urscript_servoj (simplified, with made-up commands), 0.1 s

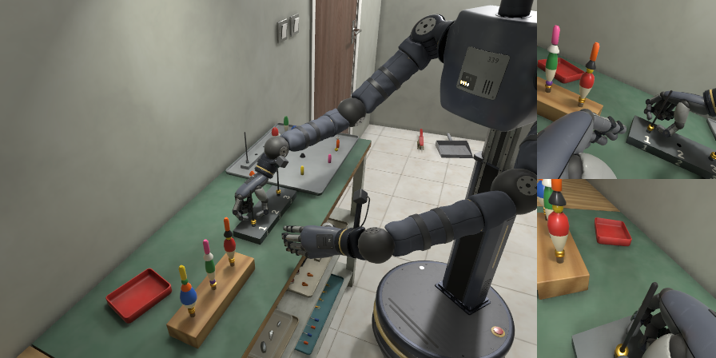R joints 45 13 -27 49 33 -45 25, 742 -173 44, 9 37 -93, 99 -16 4, 12, tips 18 28 107, 18 66 108, 7 43 73, -10 41 64, -22 41 58. L joints 55 15 -57 40 121 -50 -19, 665 14 111, -30 -79 -54, -92 38 -4, 96, tips 15 12 123, 21 -106 124, 4 -106 125, -12 -107 122, -28 -104 102. Torso joints 804. Base. Camera 1077 660 755, -36 -76 -54, -89 46 -5
right: servoj([0.7908, 0.2253, -0.4675, 0.8611, 0.5708, -0.7860, 0.4384])
right: rq_move(223)
right: set_thumb([0.018, 0.028, 0.107])
right: set_index([0.018, 0.066, 0.108])
right: set_middle([0.007, 0.043, 0.073])
right: set_ring([-0.010, 0.041, 0.064])
right: set_little([-0.022, 0.041, 0.058])
left: servoj([0.9611, 0.2668, -0.9870, 0.6956, 2.1065, -0.8647, -0.3282])
left: rq_move(0)
left: set_thumb([0.015, 0.012, 0.123])
left: set_index([0.021, -0.106, 0.124])
left: set_middle([0.004, -0.106, 0.125])
left: set_ring([-0.012, -0.107, 0.122])
left: set_little([-0.028, -0.104, 0.102])
set_torso([0.804])
set_base([0.000, 0.000, 0.0000])

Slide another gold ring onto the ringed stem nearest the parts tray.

right: servoj([0.7882, 0.2656, -0.4551, 0.9526, 0.5870, -0.8636, 0.4446])
right: rq_move(224)
right: set_thumb([0.018, 0.027, 0.107])
right: set_index([0.018, 0.067, 0.109])
right: set_middle([0.007, 0.043, 0.074])
right: set_ring([-0.010, 0.040, 0.066])
right: set_little([-0.021, 0.040, 0.060])
left: servoj([0.9610, 0.2671, -0.9873, 0.6968, 2.1061, -0.8640, -0.3273])
set_base([0.000, 0.000, 0.0001])
